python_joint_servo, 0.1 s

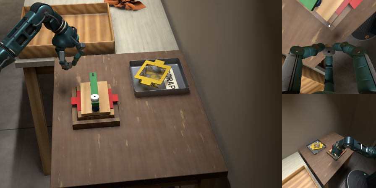R joints -7 17 101 -19 -82 -154, 523 18 125, 0 0 -100, -92 39 0, 24, tips 0 -20 151, 18 10 152, -17 10 152. Torso joints 796. Base. Camera -142 -1124 1061, 52 56 -64, 75 -66 2
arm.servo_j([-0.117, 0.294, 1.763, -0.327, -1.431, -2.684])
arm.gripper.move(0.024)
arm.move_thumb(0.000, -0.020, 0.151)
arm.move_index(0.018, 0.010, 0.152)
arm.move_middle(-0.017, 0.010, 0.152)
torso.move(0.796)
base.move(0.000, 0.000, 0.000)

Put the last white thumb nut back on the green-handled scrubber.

arm.servo_j([0.011, 0.378, 1.767, -0.231, -1.479, -2.837])
arm.gripper.move(0.009)
arm.move_thumb(0.000, -0.011, 0.147)
arm.move_index(0.005, 0.003, 0.146)
arm.move_middle(-0.005, 0.003, 0.146)
